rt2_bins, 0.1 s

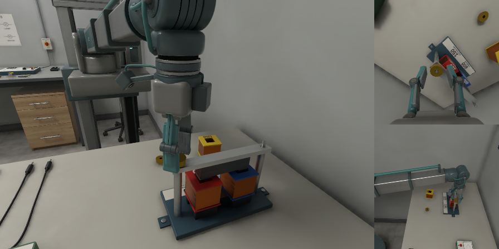R 825 129 157, 0 0 -100, -76 65 0, 46. Camera 1096 37 349, -84 33 -42, 36 93 2

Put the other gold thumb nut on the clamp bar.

0 124 128 141 128 128 136 116
